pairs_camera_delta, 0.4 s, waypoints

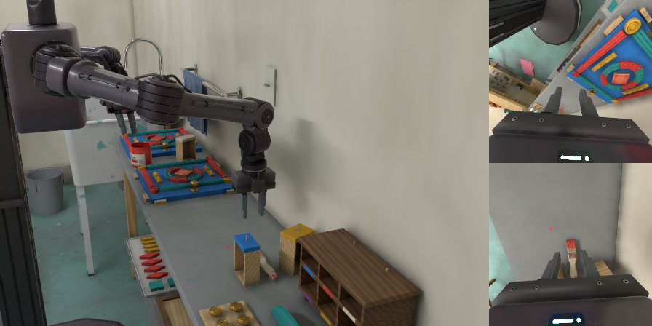R 22 135 1370, -2 93 37, 94 -11 33, 39. L -412 -116 1774, 27 95 -13, 62 -7 78, 34. Base. Camera 719, 0 -94 -34

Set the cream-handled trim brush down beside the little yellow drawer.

done
